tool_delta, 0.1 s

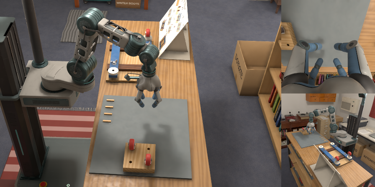R 64 1168 1260, 2 100 -1, 73 -1 68, 58, tips 0 -39 157, 38 0 157, 0 39 158, -38 0 158. Base. Camera 1308, 2 67 75, 100 -2 0

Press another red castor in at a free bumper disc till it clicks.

R450453503501498501500t500500500i500500500m500500500r500500500 B500500500
